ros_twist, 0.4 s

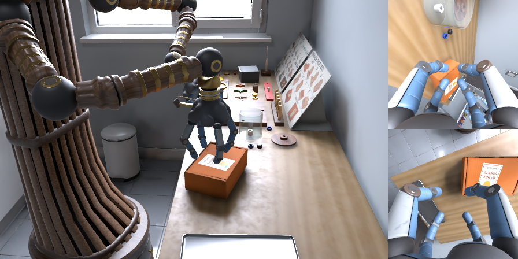R 730 -158 212, 0 0 -100, 71 71 0, 82, tips 0 -51 179, 51 0 179, 0 51 179, -51 0 179. L 595 224 167, 77 -21 -60, 56 69 47, 38, tips 0 29 179, 29 0 179, 0 -29 179, -29 0 179. Base. Camera 1119 -1084 799, -38 80 -45, 91 42 -3

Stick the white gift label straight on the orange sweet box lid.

finished: true
